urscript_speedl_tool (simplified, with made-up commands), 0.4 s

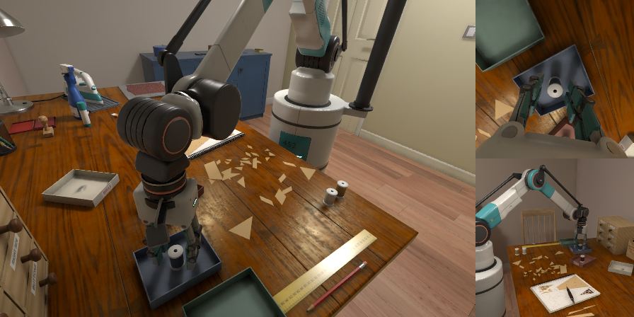R -99 384 275, 0 100 0, -99 0 12, 52. Camera 425, 2 53 85, 100 -5 0

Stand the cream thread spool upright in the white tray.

speedl(in_tool([-0.005, -0.010, -0.078, 0.00, 0.00, 0.02]), a=5)
rq_move(145)
